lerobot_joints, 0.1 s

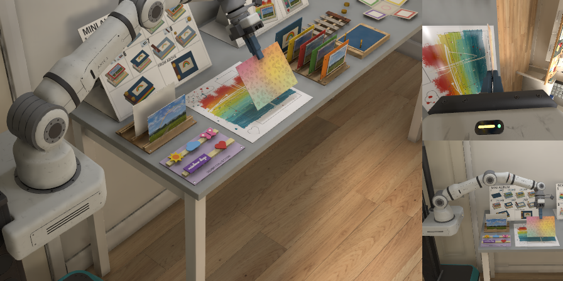R joints -7 63 47 -40 77 16, 794 -54 154, 2 -62 -78, 3 -78 62, 2. Torso joints 508. Base. Camera -565 -1176 1286, 55 53 -64, 70 -71 1
{"j1.pos": -6.6, "j2.pos": 63.4, "j3.pos": 47.1, "j4.pos": -39.6, "j5.pos": 77.1, "j6.pos": 16.4, "grip.pos": 2, "t1.pos": 507.7, "forward.pos": 0.0, "left.pos": 0.0, "turn_left.pos": 0.0}

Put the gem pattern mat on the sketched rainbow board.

{"j1.pos": -6.6, "j2.pos": 65.8, "j3.pos": 46.0, "j4.pos": -41.6, "j5.pos": 76.3, "j6.pos": 17.4, "grip.pos": 0, "t1.pos": 507.9, "forward.pos": 0.1, "left.pos": 0.0, "turn_left.pos": 0.0}
